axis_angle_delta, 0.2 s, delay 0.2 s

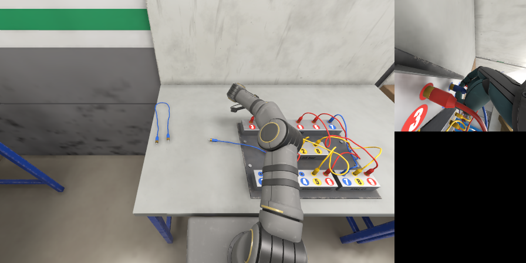R 573 -167 63, -57 -51 -65, 68 -73 -2, 1, tips 14 30 89, 15 49 92, 6 38 53. Base. Head 0 50. Camera 17 158 651, 64 0 -77, 0 -100 0

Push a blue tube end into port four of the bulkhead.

position: 0.0 0.1 0.0; rotation: 0.37 0.77 0.51 0.1; gripper: 2.1; thumb: -0.1 -1.6 0.2; index: -0.2 1.5 -0.1; middle: -0.1 -0.1 1.1
base: 0.0 0.0 0.0
